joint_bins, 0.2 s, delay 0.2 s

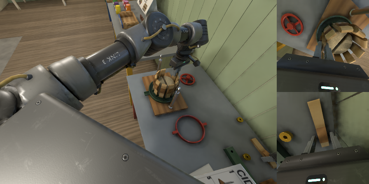R joints 78 60 -111 85 -56 -8 72, 478 -514 18, 6 -6 -100, 69 -72 9, 46. L joints 94 -12 -132 34 -66 37 22, 665 69 160, -1 0 -100, -86 51 0, 11. Torso joints 739. Base. Camera 114 34 684, 50 27 -82, 47 -88 0

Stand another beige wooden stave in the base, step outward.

128 128 128 128 128 128 128 107 128 127 127 127 128 129 128 0 128 128 128 128
